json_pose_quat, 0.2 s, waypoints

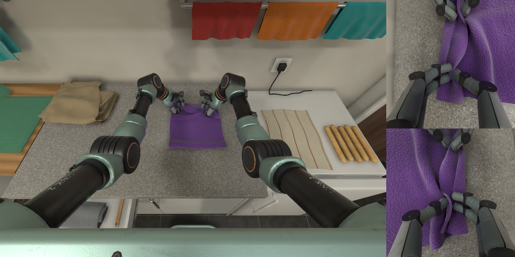R 677 -56 176, 23 39 -89, 97 -8 22, 6, tips 0 -12 141, 12 11 143, -12 11 144. L 695 62 175, 28 -43 -86, -94 7 -34, 0, tips 0 10 142, 12 -6 144, -12 -7 144. Base. Head 0 56. Camera 126 0 829, 55 0 -83, 0 -100 0
{"right": {"position": [0.677, -0.056, 0.176], "rotation": [0.063, -0.698, -0.677, -0.224], "gripper": 0.006, "thumb": [0.000, -0.012, 0.141], "index": [0.012, 0.011, 0.143], "middle": [-0.012, 0.011, 0.144]}, "left": {"position": [0.695, 0.062, 0.175], "rotation": [0.037, 0.628, -0.731, 0.264], "gripper": 0.000, "thumb": [0.000, 0.010, 0.142], "index": [0.012, -0.006, 0.144], "middle": [-0.012, -0.007, 0.144]}, "base": [0.000, 0.000, 0.000], "head": [0.000, 0.980]}

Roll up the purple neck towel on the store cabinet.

{"right": {"position": [0.676, -0.056, 0.175], "rotation": [0.052, -0.692, -0.681, -0.236], "gripper": 0.000, "thumb": [0.000, -0.006, 0.140], "index": [0.012, 0.005, 0.142], "middle": [-0.012, 0.004, 0.142]}, "left": {"rotation": [0.035, 0.628, -0.730, 0.267], "thumb": [0.000, 0.002, 0.139], "index": [0.012, 0.001, 0.142], "middle": [-0.012, -0.001, 0.142]}}
